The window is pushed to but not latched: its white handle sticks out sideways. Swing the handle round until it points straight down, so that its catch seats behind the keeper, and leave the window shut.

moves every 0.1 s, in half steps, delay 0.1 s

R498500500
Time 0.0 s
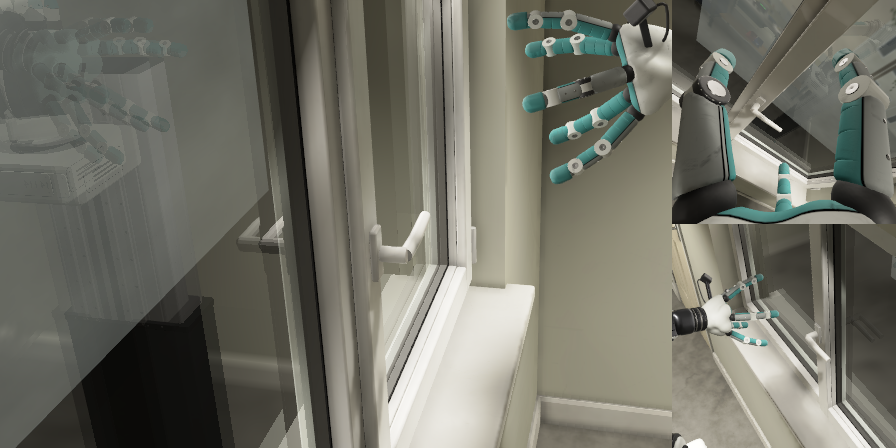C524 R553570488407529521528522593159t500410647i585472647m553573647r447573647l415472647e671500538

R494506502504500498500t500504500i496501500m498497500r502497500l504501500
R488516503508500493500t500507500i493502500m496494500r504494500l507502500
R480528503513500487500t500510500i491503500m494492500r506492500l509503500
R474538506519498483500t500510500i490503500m494492500r506492500l510503500
R470548506523498478500t500509500i490503500m494491500r506491500l510503500
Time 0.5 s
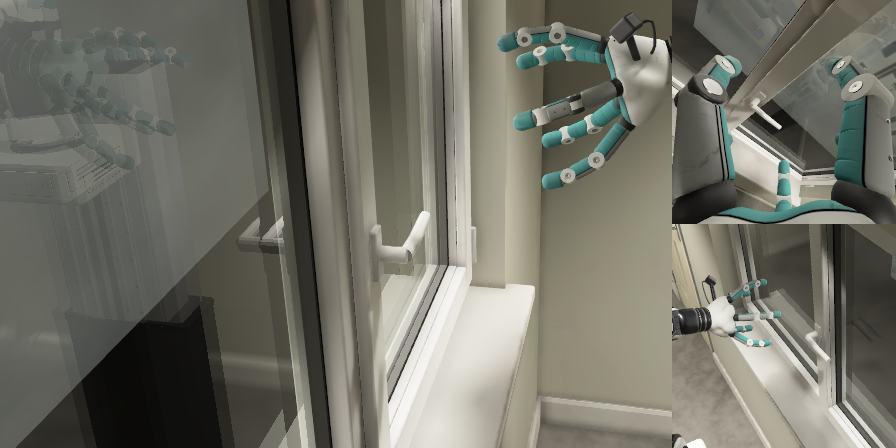C524 R550575489409534524529513595146t500419647i577475647m548566647r452566647l423475647e668500535

R469554508524498476500t500506500i490504500m494491500r506491500l510504500
R464558507524496474500t500505500i490504500m494491500r506491500l510504500
R463560509522494474500t500505500i490504500m493491500r507491500l510504500
R467558508520494476500t500507500i490503500m493491500r507491500l510503500
R470554508518494477500t500507500i489503500m493491500r507491500l511503500
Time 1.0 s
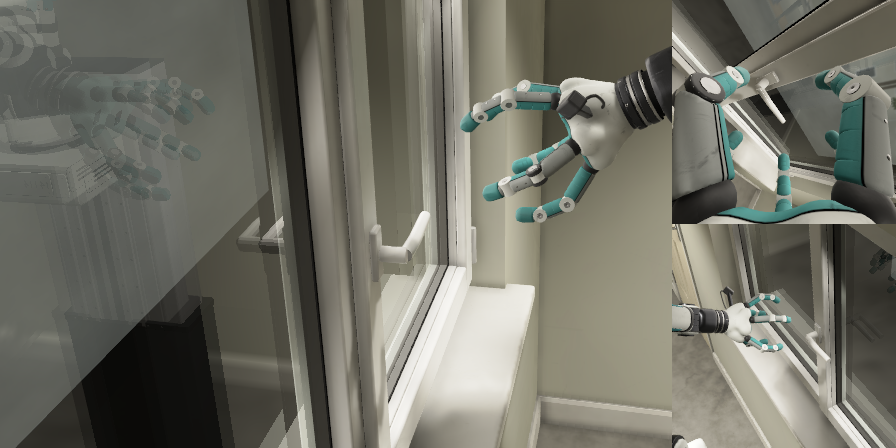C524 R541591491417547530526485596118t500429647i562480647m538552647r462552647l438480647e657499524

R474544506517494481500t500508500i489503500m493491500r507491500l511503500
R478536506513496485500t500508500i489503500m493491500r507491500l511503500
R484524505507496489500t500509500i489504500m493491500r507491500l511504500
R492514505504498494500t500509500i489504500m493490500r507490500l511504500
R498506502t500509500i489504500m493490500r507490500l511504500
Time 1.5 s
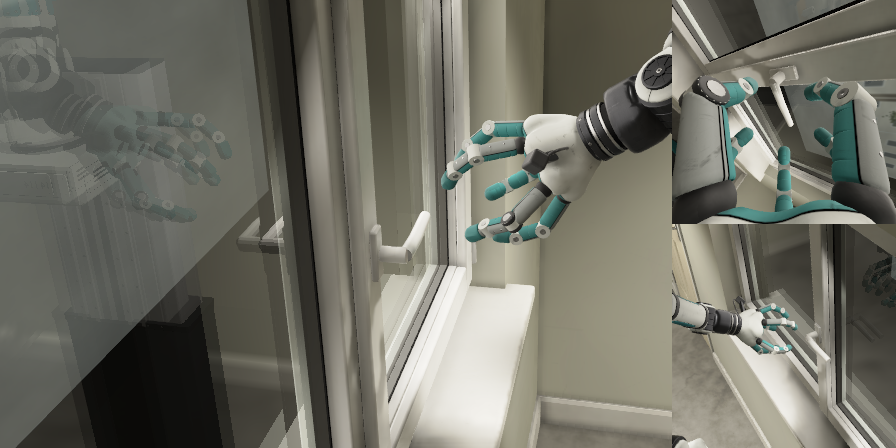C524 R535601492423555532518470594088t500442647i547485647m528539647r472539647l453485647e646500517

Rt500510500i489504500m493490500r507490500l511504500
Rt500510500i488504500m493490500r507490500l512504500
Rt500511500i488504500m493490500r507490500l512504500
Rt500511499i488504499m493490499r507490499l512504499
Rt500512499i488504499m493490499r507490499l512504499
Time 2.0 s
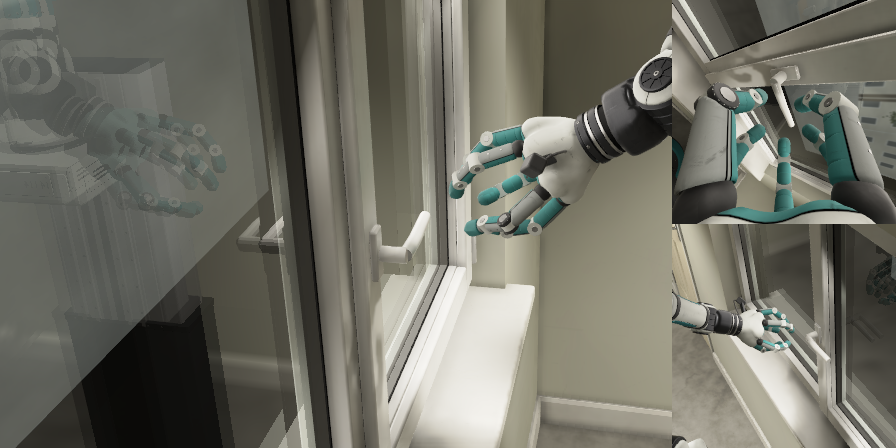C524 R535602492424555533518470594054t500457647i530490647m518525647r482525647l470490647e645500516

R500498502t500511500i489504500m493490500r507490500l511503500
R500498504t500511500i489503500m493490500r507490500l511503500
Rt500511500i495501500m497496500r503496500l505501500
Rt500512500i494502499m497496499r503496499l506502499
Rt500512500
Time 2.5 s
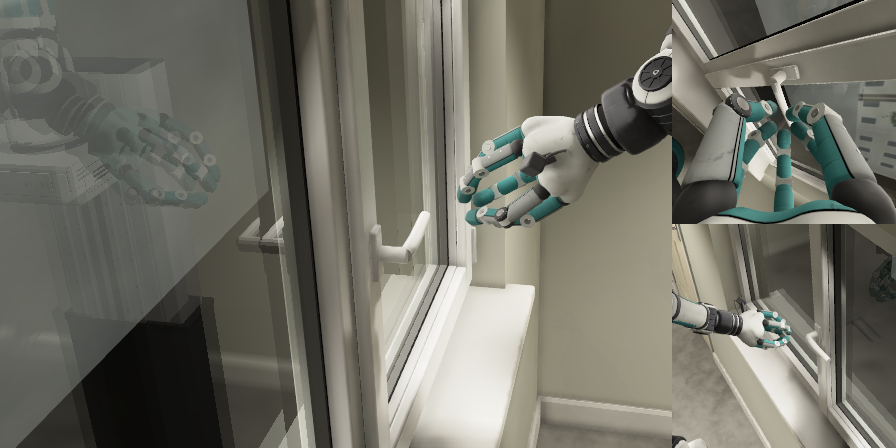C524 R535602492424555533518470594025t500473647i517495647m510513647r490513647l483494647e645500516

Rt500503500i497501499m498497499r502497499l503501499
Rt500507496i486504493m491488493r509488493l514505493
R498500506t500502500i499500500m499499500r501499500l501500500
R490502523t500503499i498501499m499498499r501498499l502501499
R479506546t500508496i490505494m493491493r507491493l509504494
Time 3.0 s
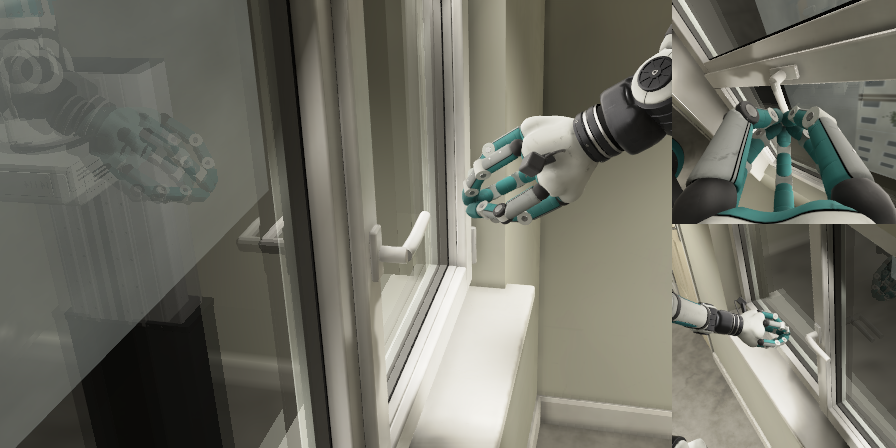C524 R534602493424555533518470594010t500484646i510496645m507509646r493509646l490496645e645500516

R468510564t500500501i503500502m501502501r499502501l497500502
R461512575t500500501i500501500m499499500r501499500l500501500
R457512577500500498500t500501500i500501500m499499499r501499499l500501500
R457514573t500502500i503500501m501501501r499501501l498500501
R460518559l497500501
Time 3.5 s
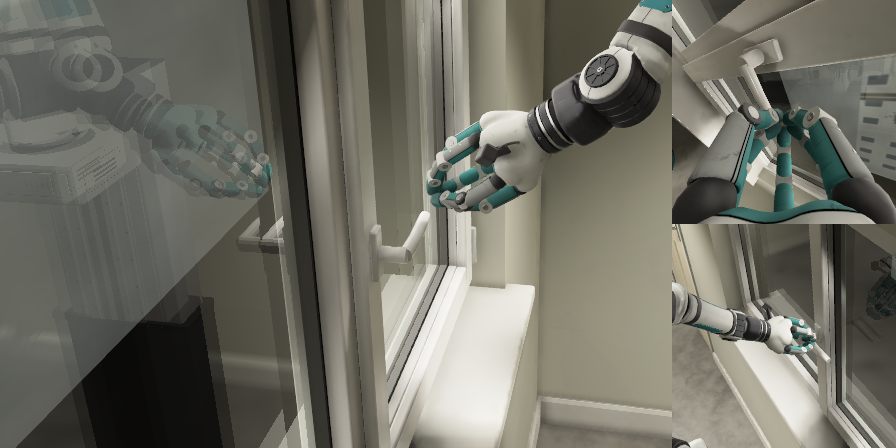C524 R524605511424556533518470594010t500485646i510496645m507509646r493509646l490496645e642501518

R467524542
R480528524
R491532509498500502500
R496538504489502509500
R498542506477506514500
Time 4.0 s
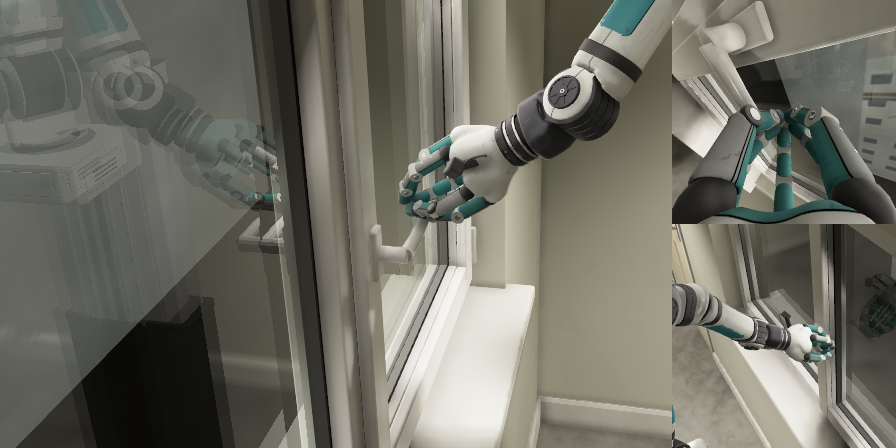C524 R518612519424556532518471594011t500487646i513496647m508511647r492511647l488496646e633503518

R494550506471508516500l492497505
R490560505471508516500r497499500l485494509
R484570497469508514500r495500501l480493512
R479568491469510512500t500499501r494500501l476491514
R479564485469510512500t500497502m498500499r494498501l473489515
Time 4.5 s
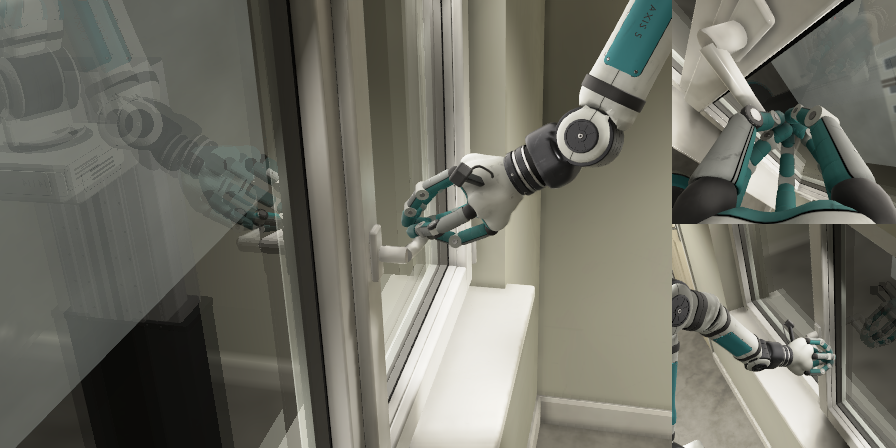C524 R518623519417551523528501596011t500489645i514496647m510511648r496514646l502502637e625506517

R481562481471510512500t500496502r494498501l469487516
R478558475471510512500t500495503r494497501l466485517
R478554469471510512500t500494503r495497501l464483517
R476550466471512510500r497497500l461482517
R473546460471512510500t500493503r498497499l459480516
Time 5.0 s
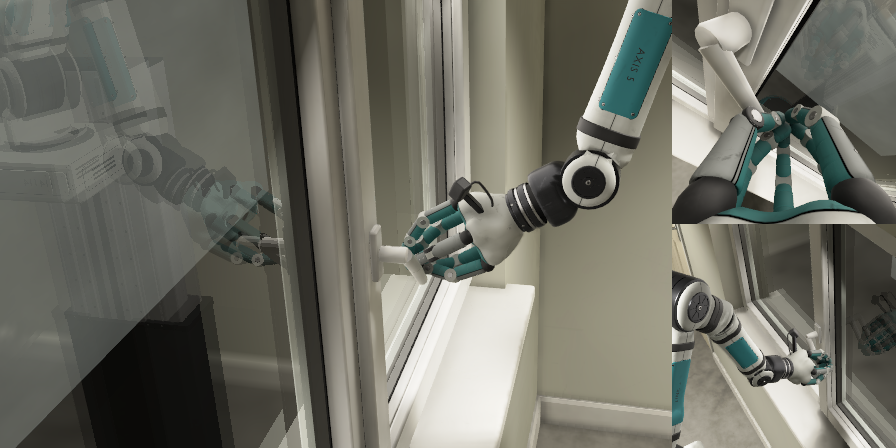C524 R517633515414548517535532588012t500489645i514496647m509512647r489512648l499502640e614512515

R473540456471512510500t500492503r501498499l457480515
R472536450471512510500r503499499l456479513
R470530446469512508500t500491504r504500499l454478513
R470524442469512508500t500490504l454477512
R470516440470512508500r504499499l455477511
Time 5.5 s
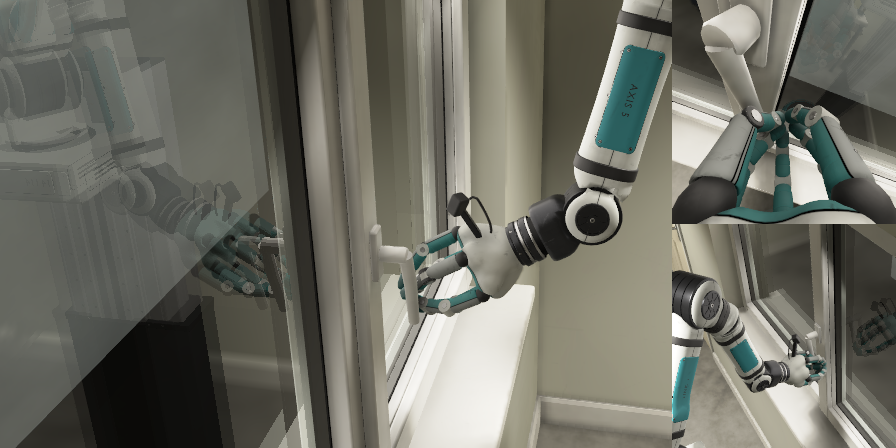C524 R515641507412546512540559570012t500489646i514496647m509511647r489513648l492500645e606518510

R468510442470510506500t500490504
R468502446474508506500t500489504r502498499l460478508
R468498450482506505500l462476508
R469498452492504503500t500486505l462476509
R469496454t500485506l461475510
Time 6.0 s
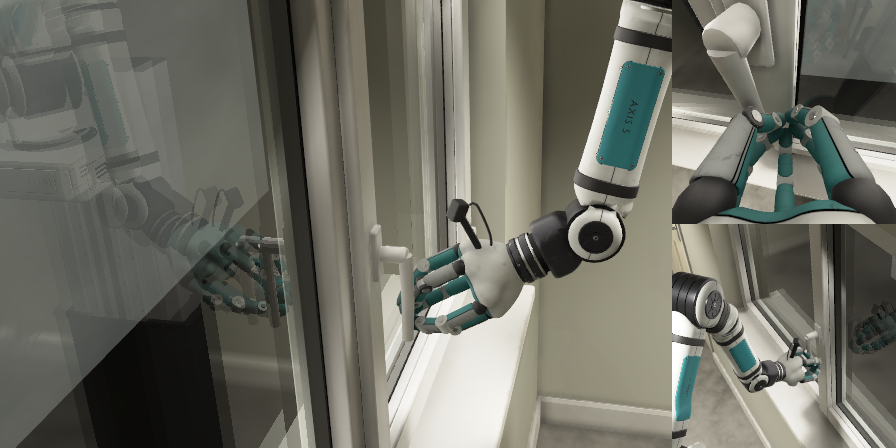C524 R514643501411544508542576550010t500491644i514496647m509511647r493514648l488503645e603521506

Rt500483507l461471510
Rt500481508l461469510
R466494468t500480508l461468510
R473494490t500479509l461467510
R481494517t500478509l461466510
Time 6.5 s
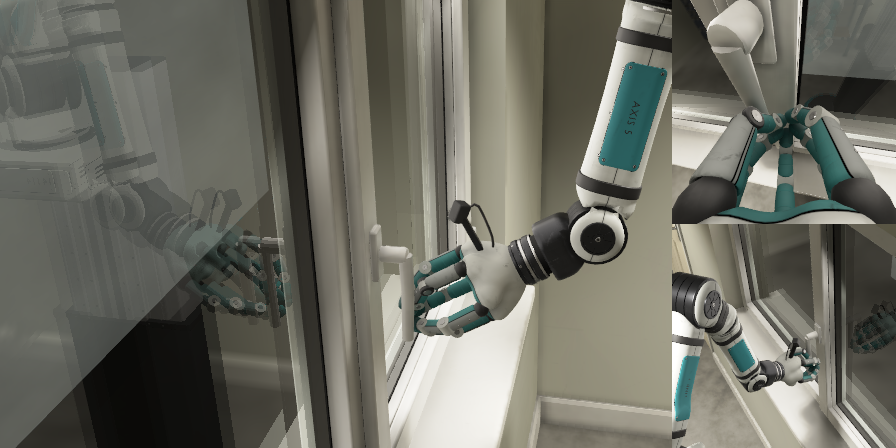C524 R515644500411545508543576550010t500491644i514496647m509511647r493514648l488502645e603522505

R489492539t500479508l461468509
R499490546l465469507
R524486534502506498500t500505498l472472504
R551480512503512492500t500512495i502499500m501502500r498502499l482479500
R575476487505514488500t500509495i505498500m503504500r496505500l488488498
